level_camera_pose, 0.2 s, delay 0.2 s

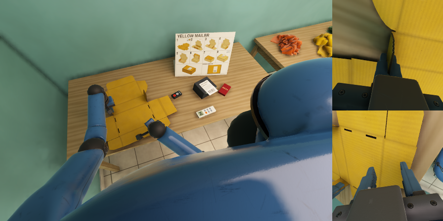R -90 762 303, -23 88 42, 62 46 -63, 50. L -366 789 428, -2 100 5, 91 0 42, 6. Base. Camera 831, 0 88 48, 100 0 0
R477690326477588542562546437050 L408697357498600505591500542006 B500500500

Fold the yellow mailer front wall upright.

R474697314476582552535557426050 L408697357499600502591500542000
